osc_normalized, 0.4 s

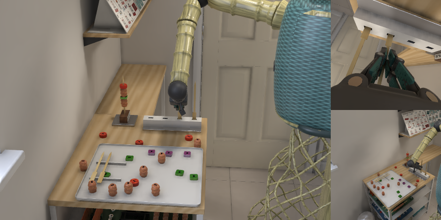R 623 -179 135, 12 -76 -64, 99 16 0, 8. Base. Camera 213 1756 1049, 22 -88 -43, -97 -24 0

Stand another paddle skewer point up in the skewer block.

[0.000, 0.000, 0.000, 0.006, -0.001, 0.001, 0.66, 0.000, 0.000, 0.000]
